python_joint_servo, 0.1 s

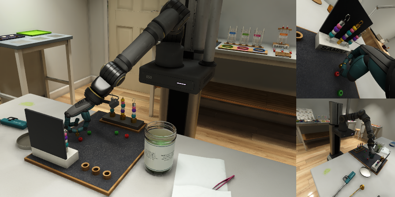R joints -29 65 -41 80 7 16 52, 638 -58 791, 7 -6 -100, 76 -65 9, 0, tips 14 31 91, 16 44 92, 6 36 58. Torso joints 527. Base. Camera 1122 429 1201, -82 -41 -40, -46 89 4
arm.servo_j([-0.501, 1.135, -0.715, 1.390, 0.114, 0.279, 0.909])
arm.gripper.move(0.000)
arm.move_thumb(0.014, 0.031, 0.091)
arm.move_index(0.016, 0.044, 0.092)
arm.move_middle(0.006, 0.036, 0.058)
torso.move(0.527)
base.move(0.000, 0.000, 0.000)

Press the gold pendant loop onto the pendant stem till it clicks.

arm.servo_j([-0.534, 0.829, -0.637, 1.783, 0.008, 0.046, 0.712])
arm.move_thumb(0.015, 0.034, 0.090)
arm.move_index(0.016, 0.041, 0.091)
